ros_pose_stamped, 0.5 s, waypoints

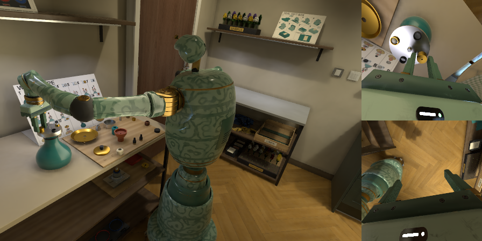R 192 -568 175, 0 0 -100, 0 -100 0, 110. L 523 547 205, 0 1 -100, -36 93 0, 30. Base. Camera -384 918 716, 44 -78 -44, -83 -54 13
right_pose: {position: {x: 0.1917, y: -0.5678, z: 0.1751}, orientation: {x: 1.000, y: 0.000, z: -0.001, w: 0.000}}
right_gripper: {position: 0.1100}
left_pose: {position: {x: 0.5227, y: 0.5474, z: 0.2045}, orientation: {x: -0.183, y: 0.983, z: 0.002, w: 0.003}}
left_gripper: {position: 0.0299}
base: {forward: 0.0000, left: 0.0000, turn_left: 0.000}

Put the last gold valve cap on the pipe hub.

right_pose: {position: {x: 0.1916, y: -0.5686, z: 0.1746}, orientation: {x: 1.000, y: 0.000, z: 0.000, w: 0.000}}
left_pose: {position: {x: 0.5221, y: 0.5466, z: 0.2062}, orientation: {x: -0.181, y: 0.983, z: 0.003, w: 0.002}}
left_gripper: {position: 0.0339}
base: {forward: 0.0003, left: -0.0006, turn_left: -0.001}
